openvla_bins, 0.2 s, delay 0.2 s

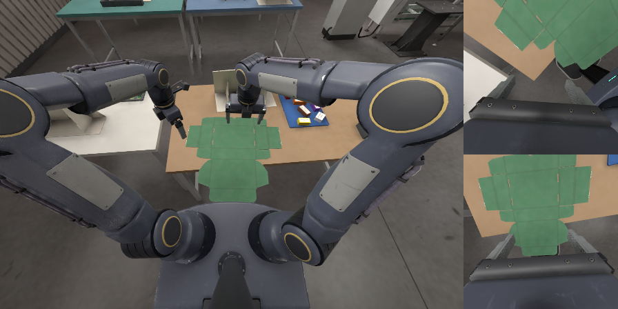R 47 -135 611, -3 37 93, 100 2 2, 110. L -225 -112 627, -1 51 86, 63 67 -39, 105. Base. Head 0 60. Camera 775, 0 -50 -87

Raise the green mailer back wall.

144 140 154 133 127 128 255 155 126 164 128 145 159 236 128 128 128 128 128
